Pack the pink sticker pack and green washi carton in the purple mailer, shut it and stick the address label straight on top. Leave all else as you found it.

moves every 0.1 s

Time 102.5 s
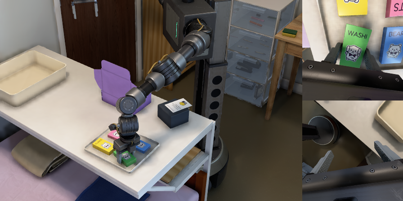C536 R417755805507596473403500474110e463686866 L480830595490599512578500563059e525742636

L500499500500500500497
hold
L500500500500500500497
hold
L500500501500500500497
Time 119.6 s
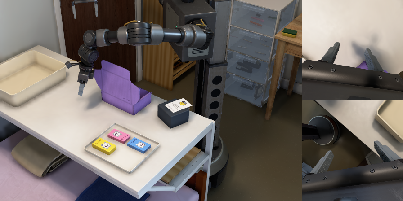C536 R417755805507596473403500474110e463686866 L424801686476597502507499600067e497713667

L539514458501512501500
L540514457501512501500
L540514457501512501500e542515458
L540514457500513501500e544516461
L540515458500512501500e545516465
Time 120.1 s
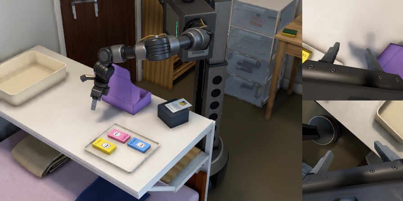C536 R418755805507596473403500474110e463686866 L443808665475596509528499596067e518720644

L539514457500512502500e545517469
L539514457501512502500e544519473
L540514458501512502500e544517477
L540514457500512502500e544518480
L540514457500510501500e540519484
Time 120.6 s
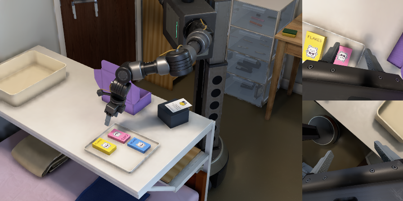C536 R418755805507596473403500474110e463686866 L463815643474595515547500588067e540729631

L536513460500507501500e536513488
L524509474e521506494
L510503490e508502498
hold
hold
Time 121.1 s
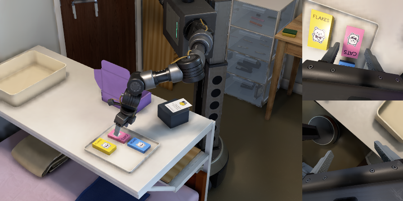C536 R418755805507596473403500474110e463686866 L473819632473595516553500585067e550732628

hold
hold
L499508500
L497516501500501500500
L496519501
